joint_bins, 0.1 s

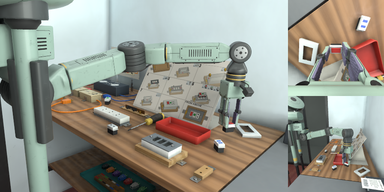R joints 25 103 94 57 77 94 61, 618 -530 73, 1 -1 -100, -61 79 -1, 35. Torso joints 585. Base. Camera -281 -521 384, 91 33 -27, 35 -94 4

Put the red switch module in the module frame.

118 133 124 148 123 129 109 63 128 128 128 128
